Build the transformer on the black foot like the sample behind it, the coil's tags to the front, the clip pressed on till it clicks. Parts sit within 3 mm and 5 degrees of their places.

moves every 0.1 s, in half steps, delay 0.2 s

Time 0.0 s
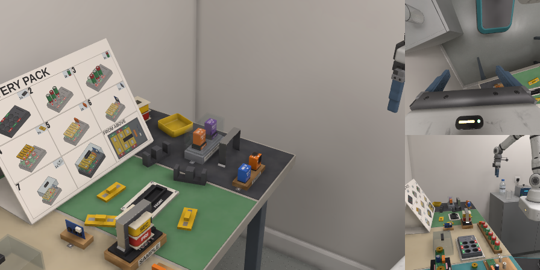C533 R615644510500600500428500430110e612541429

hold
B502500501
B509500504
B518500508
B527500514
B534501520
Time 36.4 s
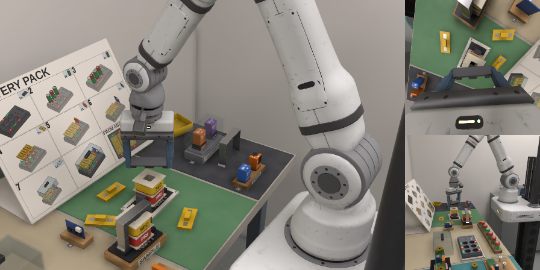C533 R476681498500600497400500492080e526550468

R501494499476466493500
R501494501476468493500
R500498500474468492500
R500502500476468490500
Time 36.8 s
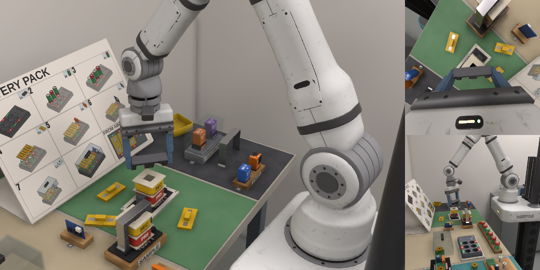C533 R476680498507598480405500470080e523553473

R500506500477468489500
R503506500479468487500
R503506500479468487500
R501504499479468485500
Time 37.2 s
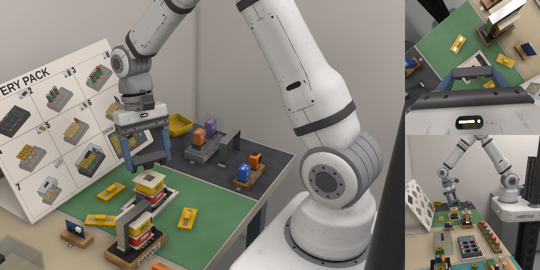C533 R476681498520593468414500449080e517559479

R501506499480468483500
R503506500480468483500
R503506500481468482500
R503504500484468482500
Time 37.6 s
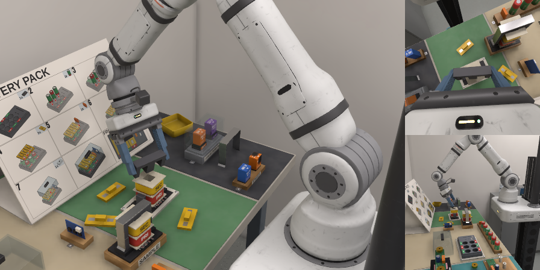C533 R477682498537584461427500431080e509566483

R501504499486470483500
R501502499487474485500
R503502500491480486500
R501502501494486489500
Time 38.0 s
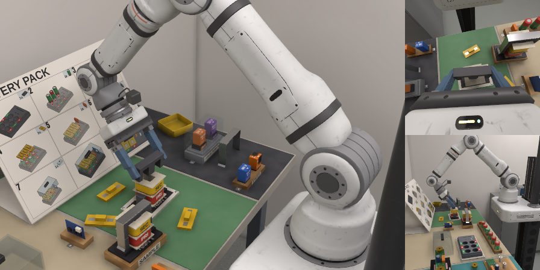C533 R477683498555575462443500418080e501574484

R500502500497492494500
R501504499
hold
hold
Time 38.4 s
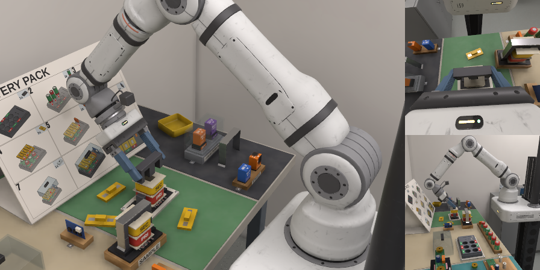C533 R477684498561571465449501414080e498577484

hold
R501500499
R501504496
R501506496
R500508497500498500500
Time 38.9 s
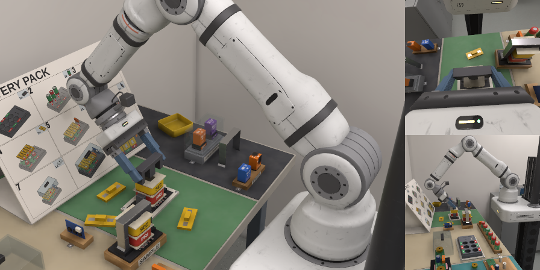C533 R478684498561571465449501414080e498577484

R500510500
R500512500
R500516500
R500522500
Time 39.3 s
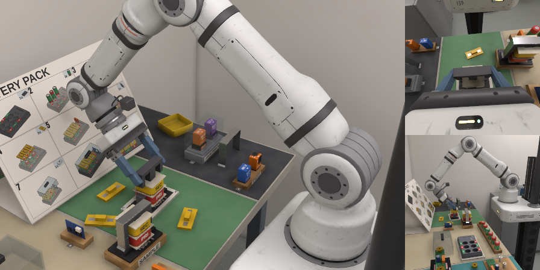C533 R478686497561571465450501413080e497578484

R500524500
R500522500
R501516501
R501512501
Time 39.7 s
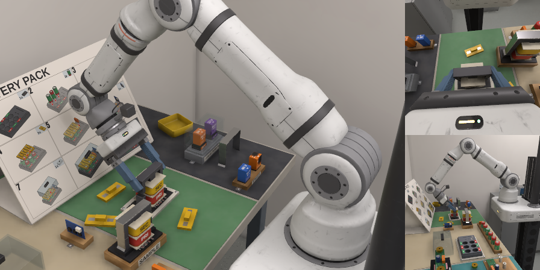C533 R477691497561571465450501413080e496581485

R500506500
hold
hold
R500502500501500501524
hold
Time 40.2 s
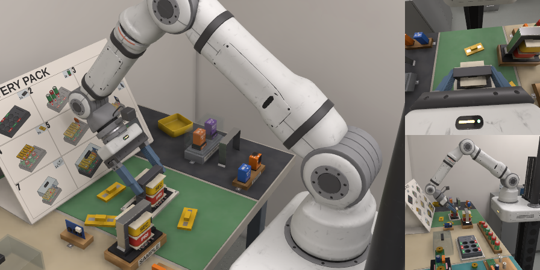C533 R478692498561571465450500413080e495582486

hold
hold
hold
hold
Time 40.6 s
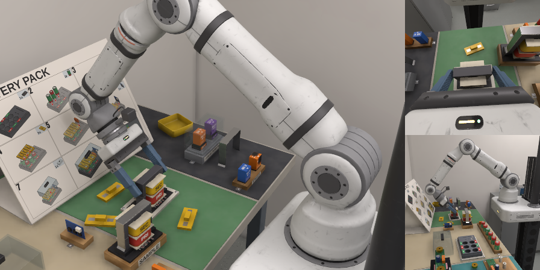C533 R478693498561571465450500413102e495582486

hold
hold
R501468499
R504438501
R523422522506500511500
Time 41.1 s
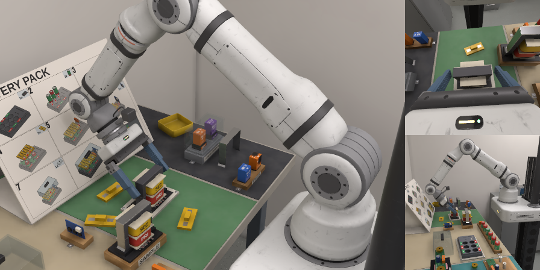C533 R478691498561571465450500413104e496581485

R544432546513500521500
R566450567517500528500
R577470578517498531500
R581486583517498531500
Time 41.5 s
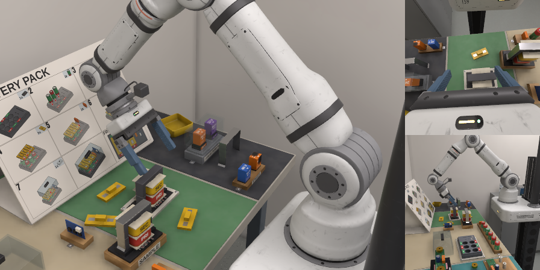C533 R485678505551581470450500414104e509566483

R583492587519498532500
R584498585520498531500
R583504587520496531500
R581512585519498532500
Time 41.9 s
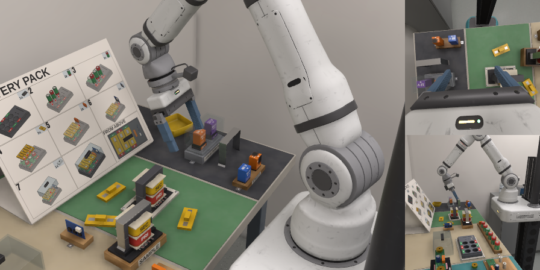C533 R501676522532593482451500413104e527556484

R580520584519498532500
R574528576517498528500
R561536563516498524500
R541538543512498520500
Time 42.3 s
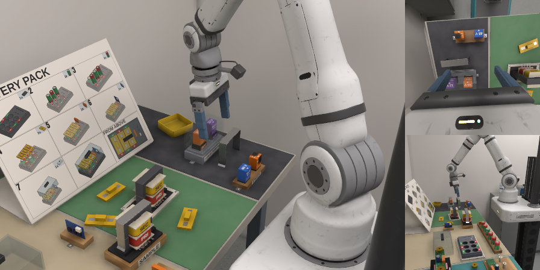C533 R517680539511599494452500412104e541553488

R523534525509498514500
R509522508
R500508503503500503500
hold
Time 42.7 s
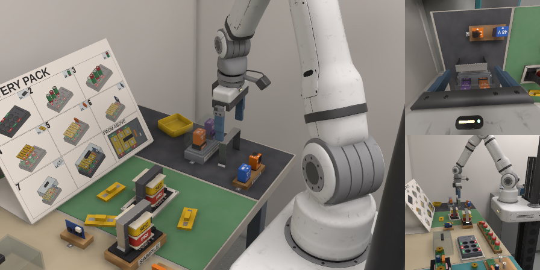C533 R523686545500600499453500412104e545554493

hold
R501500499
R500508500
R501522501500502500500
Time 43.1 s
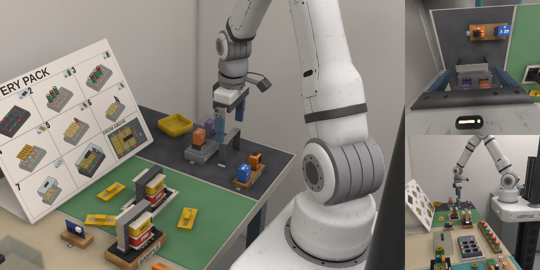C533 R523686545500600500453500412104e545554492

R501534501
R501540501
R500534500
R500526500
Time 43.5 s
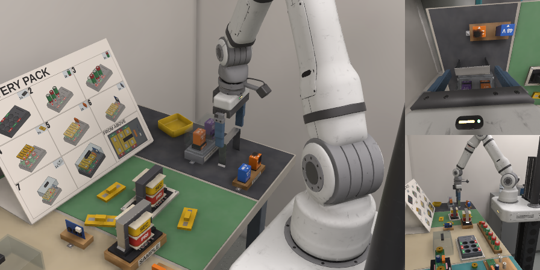C533 R523692546500600500452500412104e544557496

R500514500500500500460
R500506500500500500460
R500502500500500500460
R500500500500500500460
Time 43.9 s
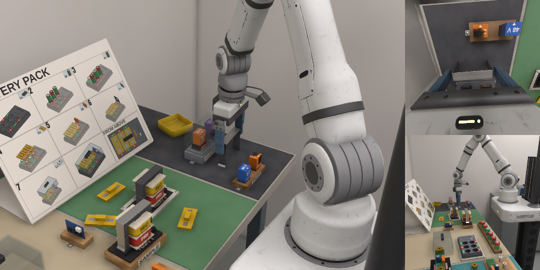C533 R523696546500600500452500412091e543559499

R501500499500500500460
R500500500500500500490
R500500500500500500490
R500500500500500500490
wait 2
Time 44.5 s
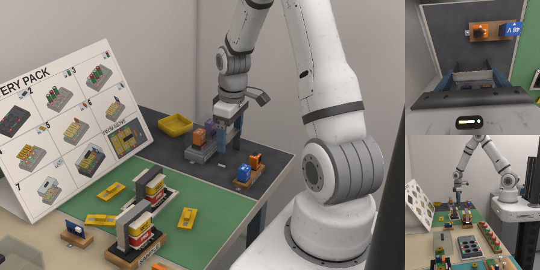C533 R523696546500600500452500412084e543559499

hold
R499470499
R496438496
R486406486
R477394475500502500500
R460396461
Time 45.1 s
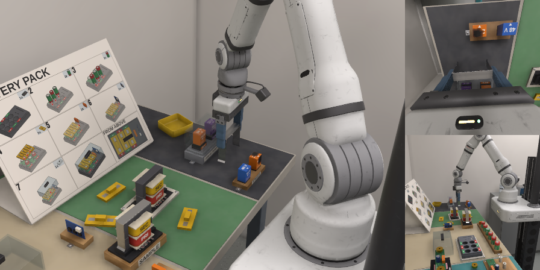C533 R523688545500600500452500412084e545554492

R449406450
R436422437499502499500
R429436430
R423454422
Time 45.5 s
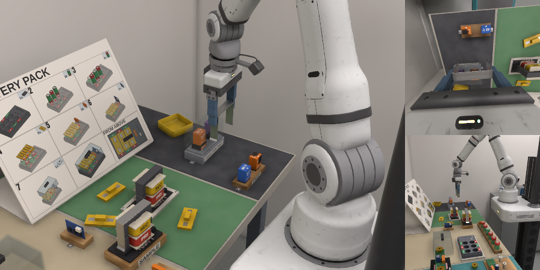C533 R514668537500600500451500413084e547546475

R419466420
R416480417499502501500
R413494417
R414512416
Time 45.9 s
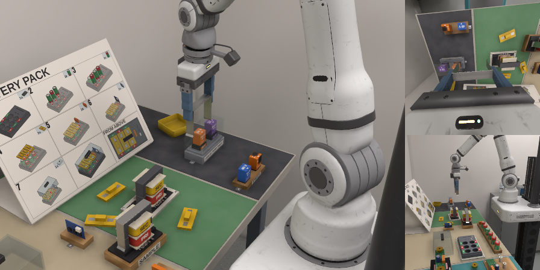C533 R501660523501600500450501413084e546543466

R417526419
R429544430
R441556445499502501500
R463556466
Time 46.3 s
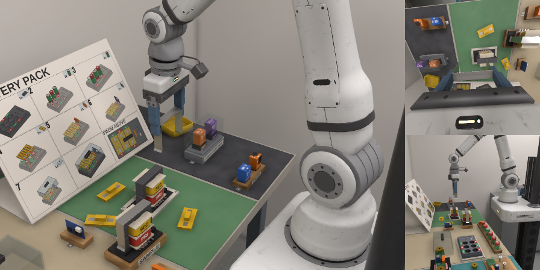C533 R483662504501600500450501414084e538544462

R481546485
R496528496
R501514499
hold
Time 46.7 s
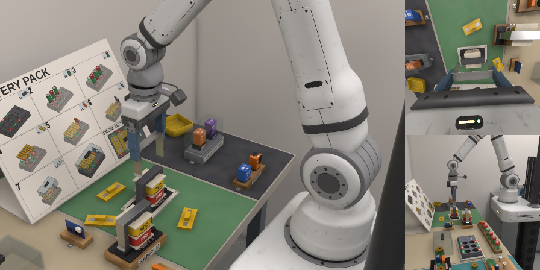C533 R476672498501600499449500414084e531547464

R500500500
hold
hold
hold
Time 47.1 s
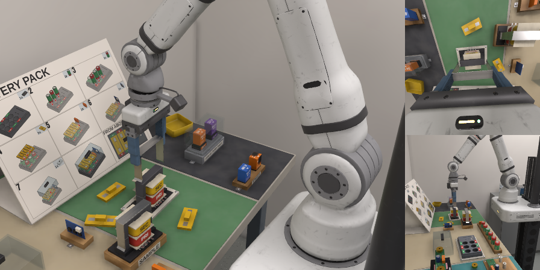C533 R476673498500600499449500414084e531547464

R499504501
R499510501503498500500
R499512501
R500510500
R500512500
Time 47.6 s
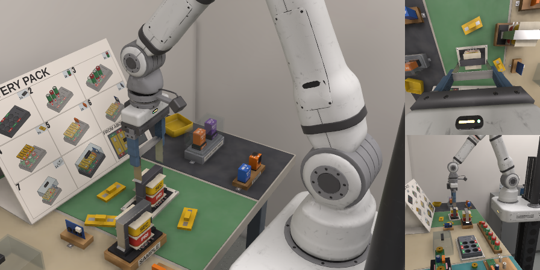C533 R476674499500600501449501414084e530548465

R500518500
R500530500
R500538500
R500546500
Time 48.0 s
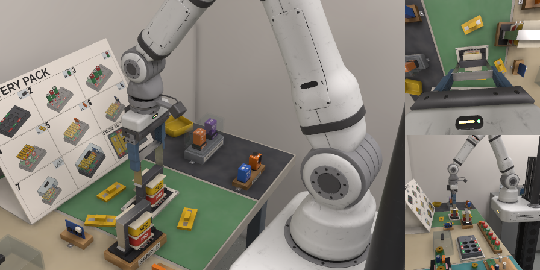C533 R476678499501600501450501414084e527549466

R500546500
R500544500
R500538500
R500532500
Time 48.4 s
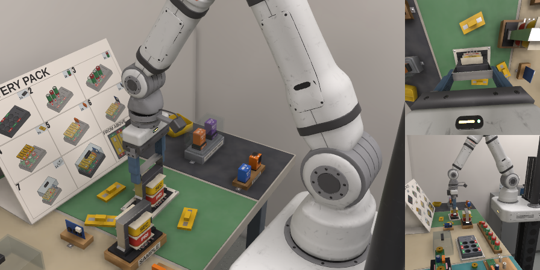C533 R476687499501600501450501414084e521553470

R501528499
R501528499
R501530499
R500530500
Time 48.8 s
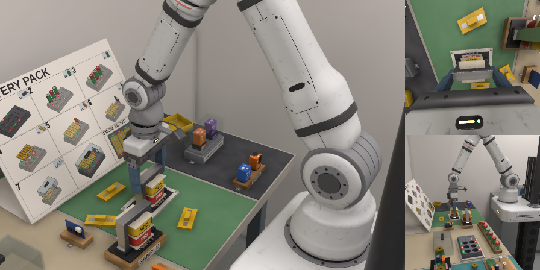C533 R476692499500600500450500414084e518555472

R501528499
R501518499
R501506499
R501496499
